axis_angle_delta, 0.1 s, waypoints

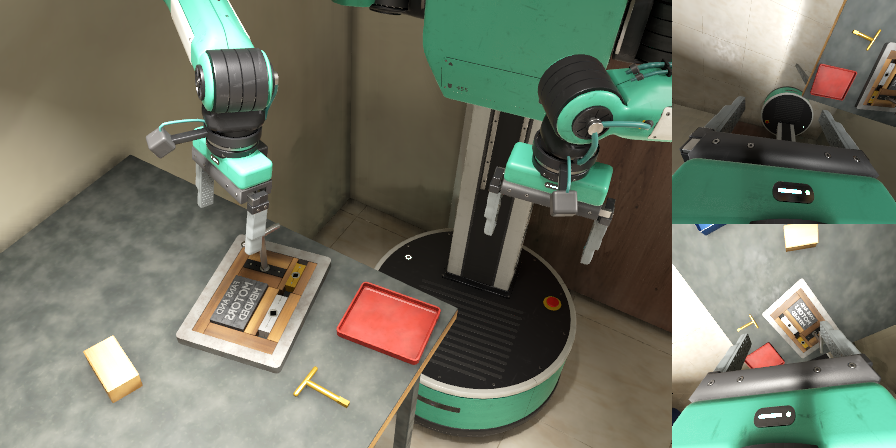R 695 -240 271, 15 -8 -99, -44 -90 1, 103. L 587 144 297, 0 0 -100, 0 -100 0, 110. Camera 1234 162 929, -64 -29 -71, -41 91 -1

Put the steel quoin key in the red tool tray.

right position: -1.5 0.5 -1.8; rotation: -0.17 -0.30 -0.94 14.4; gripper: 9.8
left position: 0.0 0.7 0.0; rotation: 0.99 -0.01 0.15 0.2
